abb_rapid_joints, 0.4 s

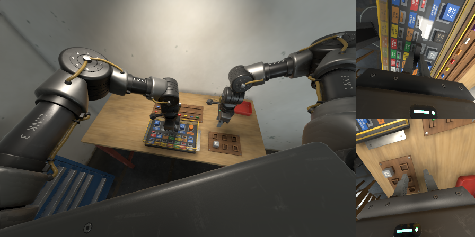R joints 97 48 -123 120 -63 -9 -89, 420 -334 82, 0 0 -100, 92 -40 0, 40. L joints 93 -14 -120 85 -60 6 77, 448 -63 67, 0 0 -100, 92 -39 0, 13. Torso joints 885. Base. Head -14 56. Camera 121 -18 659, 54 -14 -83, -24 -97 0
T_ROB_R: MoveAbsJ [96.8,48.4,-123.0,120.1,-63.2,-9.3,-88.6], vmax, fine, tool0;
T_ROB_R: g_MoveTo 40.5;
T_ROB_L: MoveAbsJ [93.5,-13.8,-119.7,85.4,-59.8,5.6,76.7], vmax, fine, tool0;
T_ROB_L: g_MoveTo 13.3;
Set_torso [885.0];
Set_base [0.0,0.0,0.0];
Set_head [-14.0,55.9];

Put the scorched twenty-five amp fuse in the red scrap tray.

T_ROB_R: MoveAbsJ [96.8,48.3,-123.0,120.0,-63.2,-9.4,-88.5], vmax, fine, tool0;
T_ROB_L: MoveAbsJ [97.5,-9.3,-117.1,90.2,-61.6,7.3,76.3], vmax, fine, tool0;
T_ROB_L: g_MoveTo 0.0;
Set_base [0.2,0.0,0.0];
